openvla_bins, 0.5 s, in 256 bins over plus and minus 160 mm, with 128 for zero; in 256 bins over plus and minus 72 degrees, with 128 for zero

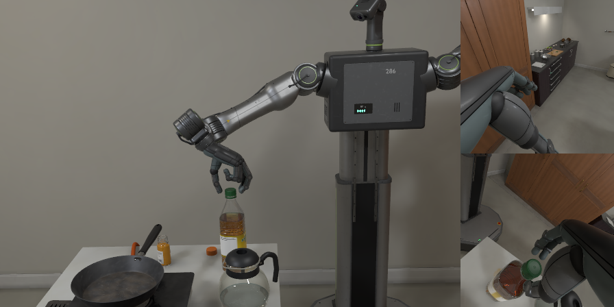R 0 109 1554, 6 96 27, 100 -6 0, 51, tips 18 21 148, 29 90 149, 7 90 149, -12 48 78, -25 47 71. L 935 -335 1458, -22 95 -23, -72 0 70, 114, tips 18 13 147, 25 -124 148, 5 -124 149, -15 -125 145, -33 -123 122. Camera 1656, -6 -96 -27

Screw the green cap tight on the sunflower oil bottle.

128 128 128 128 128 128 78 128 134 128 128 120 128 128 121 128 128 128 128 128 128 128 128 128 128 128 128 128 255 128 128 128 128 128 128 128 128 128 128 128 128 128 128 128
